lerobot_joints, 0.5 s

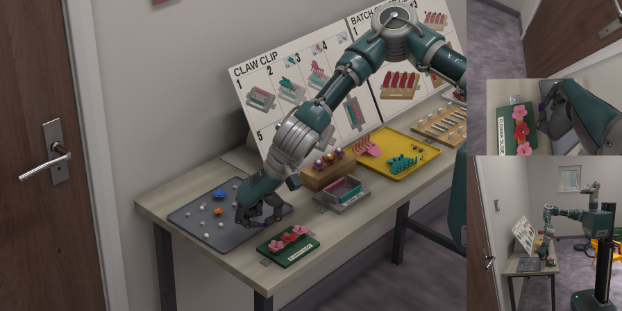R joints 105 16 -119 102 73 -49 57, 507 77 54, -10 -17 -98, 79 59 -18, 4, tips 18 32 107, 19 59 108, 7 43 69, -10 41 61, -22 40 55. Torso joints 629. Camera -207 1178 1056, 49 -69 -53, -82 -57 -2
{"j1.pos": 105.1, "j2.pos": 16.1, "j3.pos": -118.8, "j4.pos": 102.4, "j5.pos": 72.5, "j6.pos": -49.4, "j7.pos": 57.2, "grip.pos": 4, "thumb_x.pos": 18.0, "thumb_y.pos": 32.0, "thumb_z.pos": 106.6, "index_x.pos": 18.8, "index_y.pos": 59.3, "index_z.pos": 107.6, "middle_x.pos": 6.7, "middle_y.pos": 43.3, "middle_z.pos": 68.5, "ring_x.pos": -10.0, "ring_y.pos": 41.0, "ring_z.pos": 61.0, "little_x.pos": -21.5, "little_y.pos": 39.8, "little_z.pos": 55.0, "t1.pos": 629.0}

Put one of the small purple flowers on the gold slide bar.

{"j1.pos": 104.0, "j2.pos": 7.0, "j3.pos": -115.6, "j4.pos": 102.0, "j5.pos": 74.6, "j6.pos": -74.3, "j7.pos": 91.7, "grip.pos": 2, "thumb_x.pos": 17.8, "thumb_y.pos": 33.6, "thumb_z.pos": 105.2, "index_x.pos": 19.2, "index_y.pos": 56.7, "index_z.pos": 106.6, "middle_x.pos": 6.7, "middle_y.pos": 43.3, "middle_z.pos": 68.9, "ring_x.pos": -10.1, "ring_y.pos": 41.2, "ring_z.pos": 61.1, "little_x.pos": -21.2, "little_y.pos": 39.5, "little_z.pos": 55.5, "t1.pos": 628.5}
